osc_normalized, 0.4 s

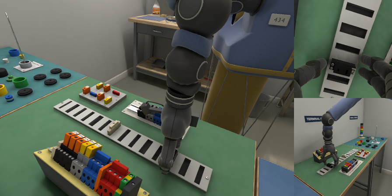R 679 -411 35, 1 1 -100, -99 10 -1, 71, tips 0 -47 176, 15 46 178, -15 46 178. Camera 983 -429 418, -81 -15 -56, -21 98 5

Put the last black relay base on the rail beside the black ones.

[0.000, 0.006, 0.000, 0.000, 0.000, 0.001, 0.20, 0.000, 0.069, 0.000, 0.000, 0.077, 0.000, 0.000, -0.082, -0.003]
